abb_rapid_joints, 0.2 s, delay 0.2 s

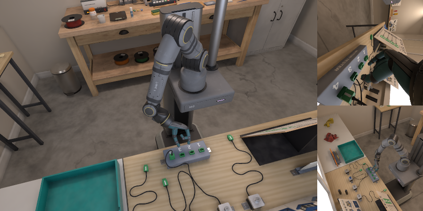R joints 45 32 -11 128 -113 -65 -35, 349 -144 83, 66 0 -75, -1 100 0, 20, tips 12 17 104, 13 62 105, 6 36 62. Torso joints 587. Base. Camera 742 -302 783, -67 11 -73, 23 97 -7
MoveAbsJ [44.6,32.2,-10.6,127.9,-112.6,-64.6,-35.1], vmax, fine, tool0;
g_MoveTo 20.2;
Set_thumb [12.0,16.6,104.4];
Set_index [13.2,62.3,105.5];
Set_middle [5.6,36.5,61.5];
Set_torso [586.7];
Set_base [0.0,0.0,0.0];

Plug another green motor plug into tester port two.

MoveAbsJ [19.1,19.2,-8.1,131.3,-129.2,-54.2,18.2], vmax, fine, tool0;
Set_thumb [12.6,16.3,103.8];
Set_index [13.2,62.2,105.5];
Set_middle [5.6,36.5,61.7];
